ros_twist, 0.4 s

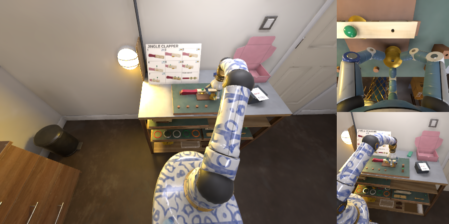R 626 -205 63, -1 0 -100, -52 -86 0, 36, tips 0 -26 133, 22 13 132, -23 13 132. Base. Camera 13 147 725, 59 -3 -81, -5 -100 0

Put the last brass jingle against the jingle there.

twist: {linear: {x: 0.004, y: -0.002, z: -0.058}, angular: {x: -0.02, y: -0.02, z: 0.00}}
gripper: {position: 0.021}
thumb: {thumb_x: 0.000, thumb_y: 0.000, thumb_z: 0.000}
index: {index_x: 0.000, index_y: 0.000, index_z: 0.000}
middle: {middle_x: 0.000, middle_y: 0.000, middle_z: 0.000}
cmd_vel: {linear: {x: 0.000, y: 0.000}, angular: {z: 0.000}}
